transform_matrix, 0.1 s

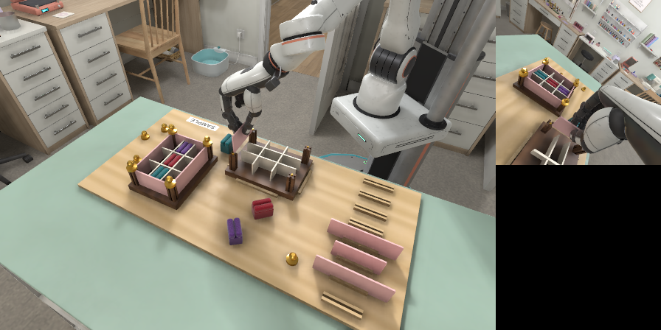R 639 121 132, -1 2 -100, 68 -73 -2, 0, tips 21 56 176, 33 76 178, 8 76 178, -15 61 80, -31 59 76. Camera 853 740 632, -25 -67 -70, -94 35 1
matrix: 0.729 0.684 -0.008 0.639 0.684 -0.729 0.017 0.121 0.006 -0.018 -1.000 0.132; gripper: 0.000; thumb: 0.021 0.056 0.176; index: 0.033 0.076 0.178; middle: 0.008 0.076 0.178; ring: -0.015 0.061 0.080; little: -0.031 0.059 0.076

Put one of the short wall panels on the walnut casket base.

matrix: 0.729 0.684 0.003 0.638 0.684 -0.729 0.001 0.122 0.002 0.001 -1.000 0.129; thumb: 0.023 0.069 0.171; index: 0.032 0.069 0.175; middle: 0.008 0.069 0.175; ring: -0.015 0.062 0.079; little: -0.030 0.059 0.076
